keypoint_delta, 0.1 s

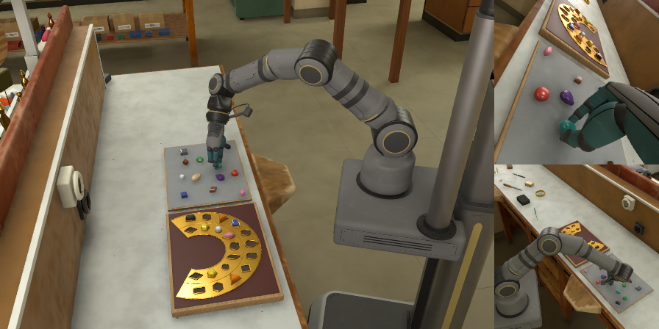R -104 790 1140, 0 100 0, -31 0 -95, 5, tips 12 26 104, 13 50 106, 5 37 56. Base. Camera 808, -1 57 82, 100 3 0

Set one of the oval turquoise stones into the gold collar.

R502479488499501497503501505t500507498i501493498m500501499 B500500500
